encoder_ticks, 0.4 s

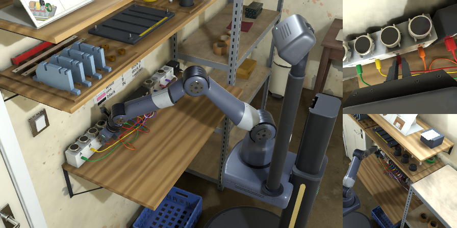R joints -30 55 56 -20 45 42, 677 291 971, 48 0 -87, -1 -100 0, 12. Torso joints 528. Base. Camera -216 1256 2085, 39 -69 -60, -88 -48 -1
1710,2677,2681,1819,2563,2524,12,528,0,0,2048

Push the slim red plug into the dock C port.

1717,2698,2641,1827,2576,2508,0,528,0,0,2048
